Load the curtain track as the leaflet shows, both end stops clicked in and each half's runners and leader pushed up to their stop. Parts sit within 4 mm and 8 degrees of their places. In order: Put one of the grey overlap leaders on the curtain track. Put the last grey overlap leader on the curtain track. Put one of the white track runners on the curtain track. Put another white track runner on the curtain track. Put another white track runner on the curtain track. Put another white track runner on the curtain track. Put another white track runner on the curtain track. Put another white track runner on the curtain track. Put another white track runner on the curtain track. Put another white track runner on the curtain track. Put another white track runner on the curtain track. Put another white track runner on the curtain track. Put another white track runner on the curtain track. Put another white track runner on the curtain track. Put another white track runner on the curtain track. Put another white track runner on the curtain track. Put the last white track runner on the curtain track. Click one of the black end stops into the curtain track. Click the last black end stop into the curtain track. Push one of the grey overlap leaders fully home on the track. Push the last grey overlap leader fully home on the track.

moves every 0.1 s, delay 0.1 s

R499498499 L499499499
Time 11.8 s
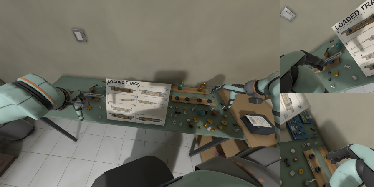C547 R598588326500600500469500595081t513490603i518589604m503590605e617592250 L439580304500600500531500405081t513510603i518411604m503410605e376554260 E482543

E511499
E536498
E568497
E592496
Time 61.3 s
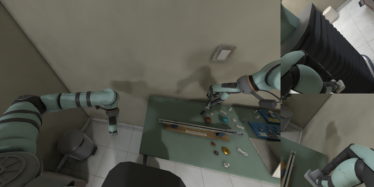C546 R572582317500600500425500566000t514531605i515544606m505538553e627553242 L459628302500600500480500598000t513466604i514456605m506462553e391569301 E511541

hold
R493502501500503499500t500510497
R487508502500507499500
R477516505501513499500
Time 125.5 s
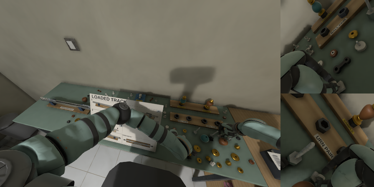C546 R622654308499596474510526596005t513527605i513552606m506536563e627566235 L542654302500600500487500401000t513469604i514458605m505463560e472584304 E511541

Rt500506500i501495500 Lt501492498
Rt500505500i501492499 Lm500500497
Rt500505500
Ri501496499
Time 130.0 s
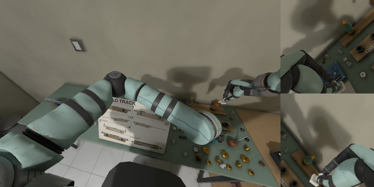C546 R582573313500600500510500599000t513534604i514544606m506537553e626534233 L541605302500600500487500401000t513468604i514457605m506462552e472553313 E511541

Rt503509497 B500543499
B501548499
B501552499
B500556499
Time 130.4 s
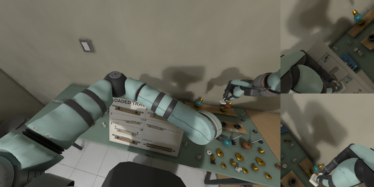C546 R582573313500600500510500599000t514534604i514544606m506537553e629534232 L541605302500600500487500401000t513468604i514457605m506462552e474553313 E511541

B500559499
B500562499
B500564499
B500566499
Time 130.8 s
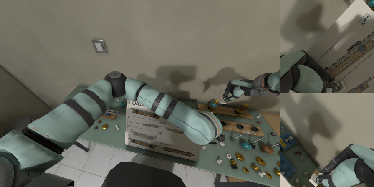C546 R582573313500600500510500599000t514534604i514544606m506537553e630534232 L541605302500600500487500401000t513468604i514457605m506462552e476553313 E511541

B501569498
B501571498
B500572499
B500573499
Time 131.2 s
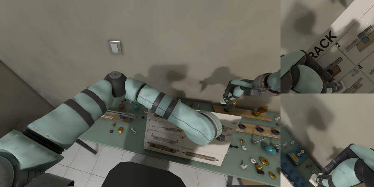C546 R582573313500600500510500599000t514534604i514544606m506537553e631534232 L541605302500600500487500401000t513468604i514457605m506462552e476553312 E511541

B500573498
B500573498
B500573499
B501573499
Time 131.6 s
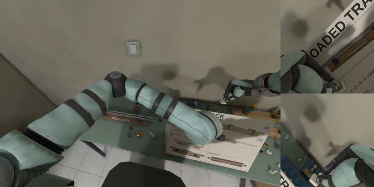C546 R583573313500600500510500599000t514534604i514544606m506537553e631534232 L542605302500600500487500401000t513468604i514457605m506462552e477553312 E511541

B501572498
B500571498
Rt500508497 B500569499
B500567499
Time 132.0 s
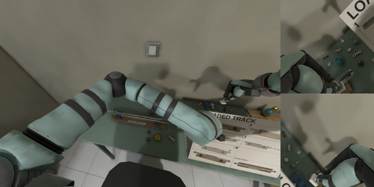C546 R583573313500600500510500599000t514534604i514544606m506537553e628534232 L542605302500600500487500401000t513468604i514457605m506462552e473553313 E511541

B500564499
B500562499
B501559499
B501556498
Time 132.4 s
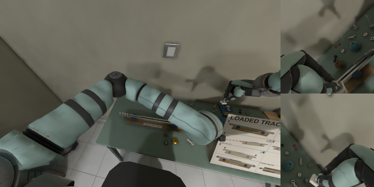C546 R583573313500600500510500599000t513534604i514544606m506537553e627534232 L542605302500600500487500401000t513468604i514457605m506462552e473553313 E511541

B500552499
B500548499
B500544499
B500539499
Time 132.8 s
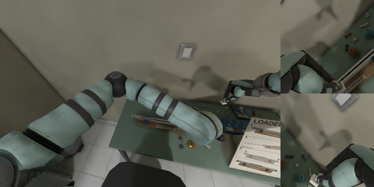C546 R583573313501600500510500599000t513534604i514544606m506537553e628534232 L542605302500600500487500401000t513468604i514457605m506462552e474553313 E511541

B500535499
B500531499
Lt501494498i501508497 B500526500
B500521500
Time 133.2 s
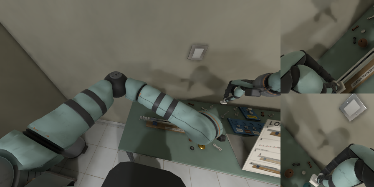C546 R583573313500600500510500599000t513534604i514544606m506537553e629534232 L542605302500600500487500401000t513468604i514457605m506462552e475553313 E511541

B500515500
Rt502509497 B500510500
B500505500
hold
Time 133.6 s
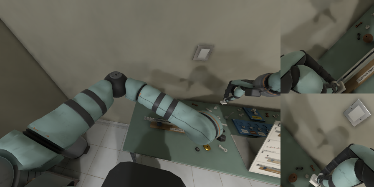C546 R583573313501600500510500599000t513534604i514544606m506537553e628534232 L542605302500600500487500401000t513469604i514458605m506462552e474553313 E511541

hold
hold
hold
hold
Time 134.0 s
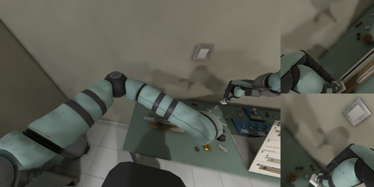C546 R583573313500600500510500599000t513534604i514544606m506537553e627534232 L542605302500600500487500401000t513469604i514458605m506462552e472553313 E511541

R491501501 L491499501
R484506503500501499500 L482500504
R472514506500502498500 L468502508
R460521509501503498500 L454504512e458504515
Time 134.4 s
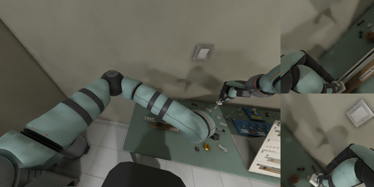C546 R576577315502600500512500599000t513534604i514544606m506537553e626537240 L534606304500600500487500401000t513469604i514458605m506462552e465553317 E511541

R449526512501503498500 L442505516e445507515
R443530513501504498500 L435506518e435508512
R441531513501504497500 L433506518e429509505
R441531513501504497500 L433506517e424510497
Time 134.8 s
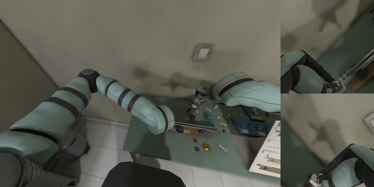C546 R556588320505600501517499599000t513534604i514544606m506537553e620544259 L512609310501600500487500401000t513469604i514458605m506462552e446555320 E511541

R442531512501504498500 L432506517e420509488
R442532512501504498500 L432506517
R442531513502504498500 L433506518
R442531513502504498500 L434506518
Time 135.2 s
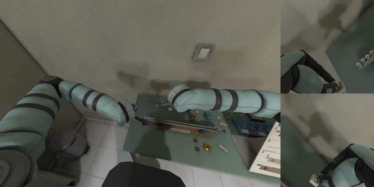C546 R529604327510600502523496597000t513534604i514544606m506537553e592555288 L479612319501600500487500401000t513469604i514458605m506462552e403558311 E511541

R442532513501504498500 L433506518
R444533512501504499500 L434506518
R449537511501504499500 L434506517
R458542509501503499500 L435505517
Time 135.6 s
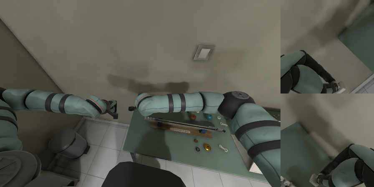C546 R504620333514599502529494595000t513534604i514544606m506537553e564564296 L450616328500600500487500401000t513469604i514458605m506462552e377549288 E511541

R471548506502503499500 L436505518
R483550504502503499500 L436505518
R494539502 L436505518
R500525500500501501500 L436505517
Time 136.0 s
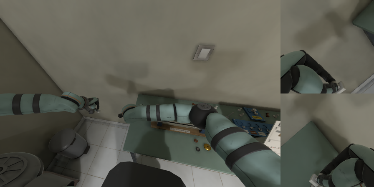C546 R495640335517598504532491594000t513534604i514544606m506537553e550577293 L421619336500600500487500401000t513469604i514458605m506462552e370537271 E511541

R502512499 L442504515
L452503513
L466502509
L480501506
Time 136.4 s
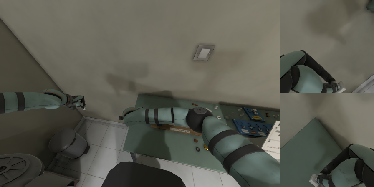C546 R495643335516599503533492594000t513534604i514544606m506537553e550578292 L399621342500600500487500401000t513469604i514458605m506462552e369533266 E511541

L491499502
hold
hold
hold
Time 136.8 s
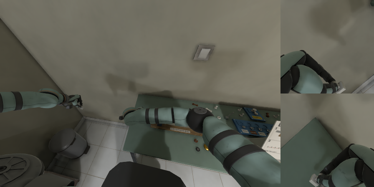C546 R495643335516599503533492594000t513534604i514544606m506537553e550578292 L396621343500600500487500401000t513469604i514458605m506462552e369533266 E511541

hold
hold
L502499498
R502499498 L503499498
hold
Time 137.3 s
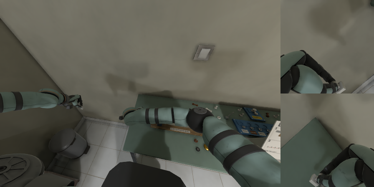C546 R495643335516599503533492594000t513534604i514544606m506537553e550578292 L397621343500600500487500401000t513469604i514458605m506462552e369533266 E511541

hold
R501498499
hold
R502498499500498500500
R503498498500494499500
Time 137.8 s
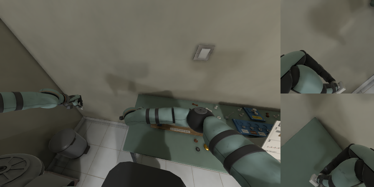C546 R496643335516599503532492594000t513534604i514544606m506537553e551578292 L397621343500600500487500401000t513469604i514458605m506462552e369534266 E511541

R504498497500492499500 Lt502492498i501506498
R504498498
R503499499
R503499499
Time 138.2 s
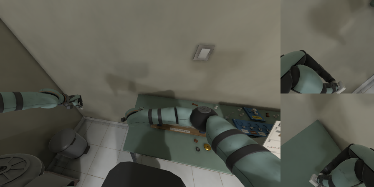C546 R497643335517598504525491596000t513534604i514544606m506537553e553578292 L397621343500600500487500401000t513469604i514458605m506462552e368534266 E511541

R504498498
R506498498
R506499498
hold
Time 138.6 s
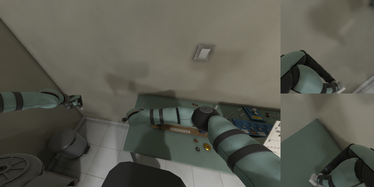C546 R499643335517598504525491596000t513534604i514544606m506537553e555578292 L397621343500600500487500401000t513469604i514458605m506462552e369534266 E511541

hold
hold
R502498498
R504498498500499500500
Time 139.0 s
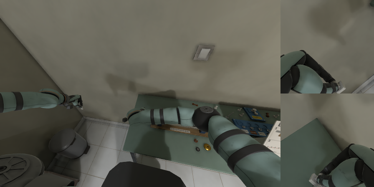C546 R499643334517598504525492596000t513534604i514544606m506537553e555578292 L397621343500600500487500401000t513469604i514458605m506462552e369533266 E511541

R507498498
R509498497
R508498497
R505498498
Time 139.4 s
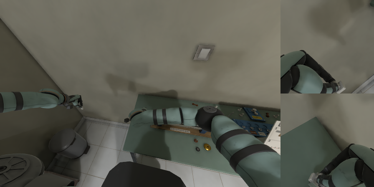C546 R502643334517598504524492597000t513534604i514544606m506537553e558578293 L397621343500600500487500401000t513469604i514458605m506462552e368533266 E511541

hold
hold
hold
hold
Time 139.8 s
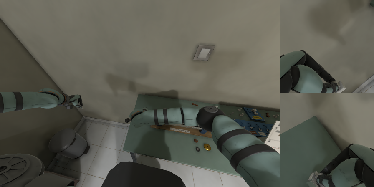C546 R502643334517598504524492597000t513534604i514544606m506537553e559577292 L397621343500600500487500401000t513469604i514458605m506462552e369533266 E511541

R501498499t501505498i501495498 L498494503501500499500
R501496499t500501500i500499500 L493489508501499497500
R501486499t500499500i500501500 L486482517501498494500
R501472499t500499500i500501500e503484505 L479475525501497492500
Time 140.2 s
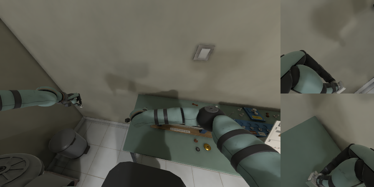C546 R502642334517598504524492597000t513532605i514546606m506537553e559577293 L394619346503600500488501401000t513469604i514458605m506462552e368533266 E511541

R501458499t500498499i500501499e505475507 L476471528502497491500
R501448499500500501500t500493500i499510500m500499504 L477472527502498491500
R501445499499500503500t500489500i499515500m500500505 L484479520501498494500
R501445499499500504500t500491500i499512499m500500505 L491486512501499496500
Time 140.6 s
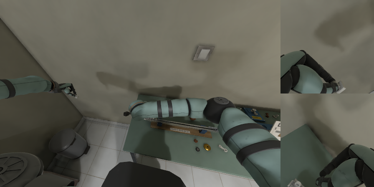C546 R503623334515599504524492597001t513528604i513548606m506537555e562568295 L385608358516599502492504400000t513469604i514458605m506462552e369534268 E511541

R502445499499501504500m500500503 L496492505
R502445499498501505500m500501503 L500496500
R501445499498500505500m500500502
R501447499498500505500
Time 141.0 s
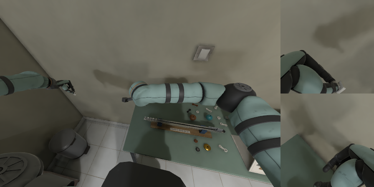C546 R503600334508600502525496597013t513521604i513557605m506537560e567554297 L383606361519598503493505400000t513469604i514458605m506462552e369535269 E511541

R502451499499500505500m499500501
R502458499499500504500m499500501
R501470499499500502500
R501482499499500501500m500500501
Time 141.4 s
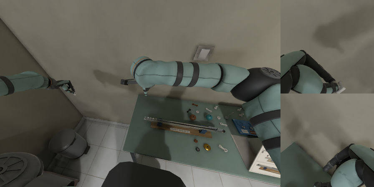C546 R503580334501600500525499597014t513521604i513558605m505537561e570541296 L383606361519598503493505400000t513469604i514458605m506462552e369534269 E511541

R501491499500500501500
hold
Rm500500501 Lt501492497
R501499498
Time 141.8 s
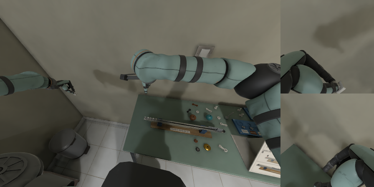C546 R503577334500600500525500597014t513521604i513558605m505537562e570538296 L383606361519598503493505400000t513469604i514458605m506462552e369534269 E511541

hold
hold
hold
L500498498
hold
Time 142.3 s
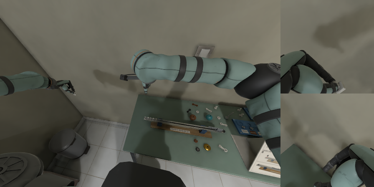C546 R503577334500600500525500597014t513521604i513558605m505537562e570538296 L383606361519598503493505400000t513469604i514458605m506462552e369534269 E511541

hold
hold
B500498500
B500492500
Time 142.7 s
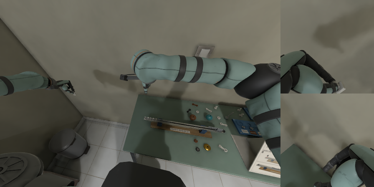C546 R503577334500600500525500597014t513521604i513558605m505537562e570538296 L383606360519598503493505400000t513469604i514458605m506462552e369534269 E511541

L502497499 B500483500
B500474500
B500466501
B500458501
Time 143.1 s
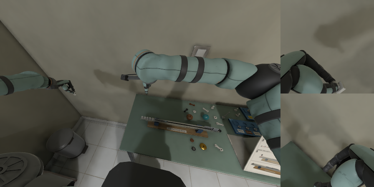C546 R504577334501600500525500597014t513521604i513558605m505537562e571538296 L384606360519598503493505400000t513469604i514458605m506462552e369534269 E511541

B499451501
B499445500
B500440500
B500436501
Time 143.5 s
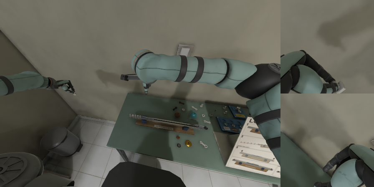C546 R503577334501600500525500597014t513521604i513558605m505537562e572538296 L383606360519598503493505400000t513469604i514458605m506462552e370534269 E511541

B499433501
B499431501
B500431501
B500431501
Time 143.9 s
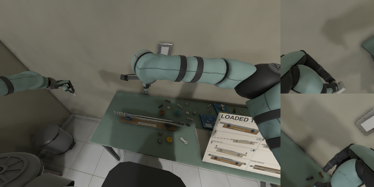C546 R503577334500600500525500597014t513521604i513558605m505537562e567538296 L383606360519598503493505400000t513469604i514458605m506462552e365534269 E511541

B499434501
B499437501
B500441500
B500446500
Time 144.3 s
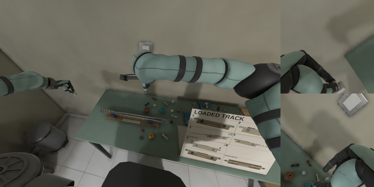C546 R502577334500600500525500597014t513521604i513558605m505537562e569538296 L382606361519598503493505400000t513469604i514458605m506462552e368534269 E511541

B500452501
B500458501
R499498499 B499467500
B499476500
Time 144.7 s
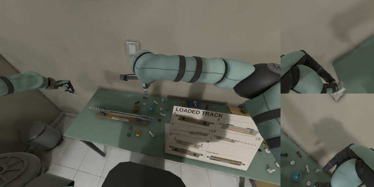C546 R502577334500600500525500597014t513521604i513558605m505537562e568538296 L382605361518598503493505400000t513469604i514458605m506462552e367534269 E511541

B500484500
B500492500
hold
hold
